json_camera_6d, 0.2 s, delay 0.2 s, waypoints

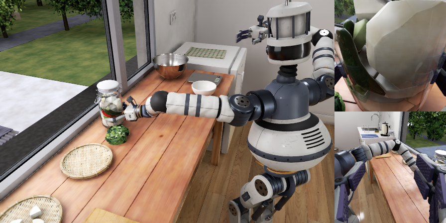R 381 -346 1257, -67 45 -58, -74 -37 56, 79. L -289 11 1330, -96 7 27, 20 -51 84, 117. Camera 1572, -2 -86 -52
{"right": {"position": [0.381, -0.346, 1.257], "rotation": [-0.040, -0.809, -0.586, -0.738, -0.371, 0.563], "gripper": 0.079}, "left": {"position": [-0.289, 0.011, 1.330], "rotation": [-0.194, -0.860, -0.473, 0.198, -0.506, 0.839], "gripper": 0.117}}

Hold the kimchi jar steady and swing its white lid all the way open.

{"right": {"position": [0.328, -0.319, 1.266], "rotation": [0.084, -0.719, -0.690, -0.705, -0.532, 0.469], "gripper": 0.040}, "left": {"position": [-0.239, -0.005, 1.348], "rotation": [-0.178, -0.883, -0.434, 0.452, -0.465, 0.762], "gripper": 0.107}}
